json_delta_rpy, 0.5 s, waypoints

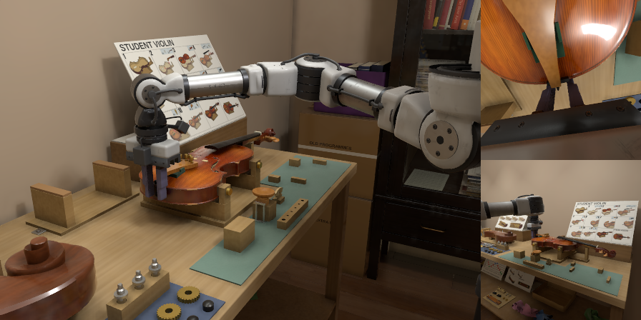R 823 -3 83, 0 0 -100, -99 14 0, 24. Base. Camera 336 758 464, 33 -88 -33, -94 -35 0

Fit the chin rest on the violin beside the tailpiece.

{"arm": {"position": {"x": -6.4, "y": 5.7, "z": 42.0}, "rotation": {"roll": 0.0, "pitch": -0.4, "yaw": 8.0}, "grip": 0.58}}
